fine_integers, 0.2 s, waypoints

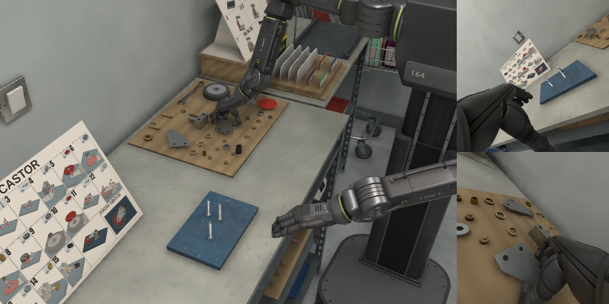R 165 -620 10, 8 -1 -100, 39 -92 4, 32, tips 13 9 93, 13 70 94, 5 36 61, -8 34 55, -18 33 49. L 588 -166 120, 12 -27 -96, -41 87 -29, 81, tips 13 10 103, 18 -89 104, 3 -90 105, -11 -90 102, -24 -88 86. Base. Camera 1316 101 938, -68 -41 -61, -52 85 0
16469,-62023,1024,30558,6229,1144,3170,1257,872,9254,1305,6954,9410,536,3650,6149,-814,3383,5472,-1793,3270,4938,58759,-16642,12005,-6621,29731,-4460,8060,1265,1040,10328,1773,-8906,10425,334,-8955,10524,-1054,-9009,10211,-2366,-8788,8574,0,0,0

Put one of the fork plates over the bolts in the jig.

16506,-62143,731,30504,6217,1154,3555,1400,669,9160,1309,7028,9268,536,3651,6231,-824,3423,5464,-1767,3274,4995,58785,-16770,11983,-6619,29738,-4449,8060,1263,1036,10330,1774,-8905,10425,334,-8955,10525,-1055,-9011,10210,-2367,-8788,8574,4,-8,2
